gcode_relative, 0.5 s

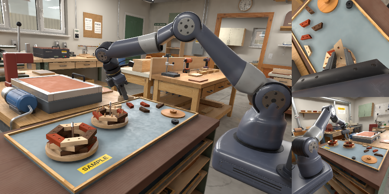R 616 137 1036, -8 -45 -89, -95 32 -7, 27. Base. Camera -12 779 1286, 59 -76 -27, -78 -63 7

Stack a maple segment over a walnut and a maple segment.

G91 G1 X-0.2 Y-1.5 Z0.1 A0.0 B0.0 C0.0 S0.0
M100 (base) 0.0 53.9 0.0
